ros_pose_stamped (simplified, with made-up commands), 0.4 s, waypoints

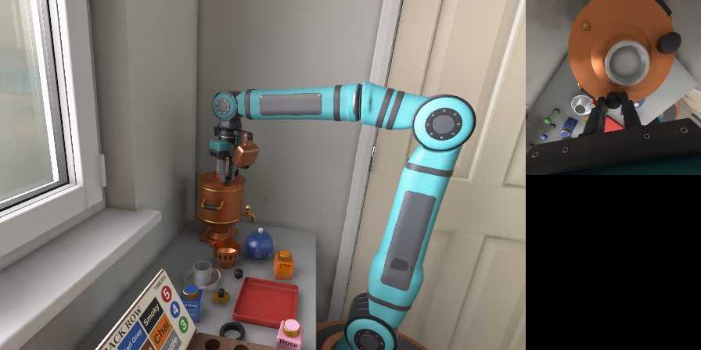R 556 99 245, 0 0 -100, -16 -99 0, 25. Camera -66 806 558, 54 -79 -30, -81 -58 8
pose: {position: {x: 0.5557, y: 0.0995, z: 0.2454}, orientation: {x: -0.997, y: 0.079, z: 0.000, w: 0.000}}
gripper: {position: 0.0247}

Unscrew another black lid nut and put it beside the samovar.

pose: {position: {x: 0.5559, y: 0.0998, z: 0.3905}, orientation: {x: -0.968, y: 0.252, z: -0.001, w: -0.001}}
gripper: {position: 0.0000}
